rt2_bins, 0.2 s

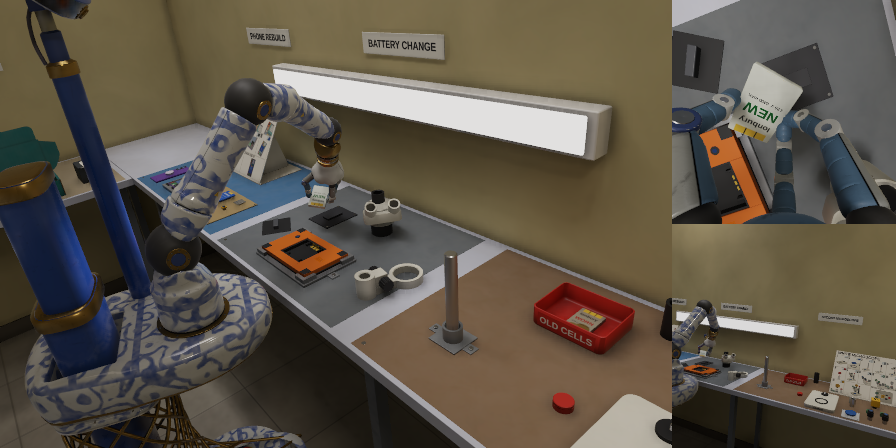R 475 369 99, 0 42 -91, 87 -44 -20, 30, tips 0 -57 146, 5 3 146, -5 3 146. Base. Camera 191 -1007 715, 19 87 -45, 96 -27 -12

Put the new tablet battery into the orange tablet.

0 118 119 132 147 107 165 191 128 128 128 128 128 128 128 128 128 128 128 128
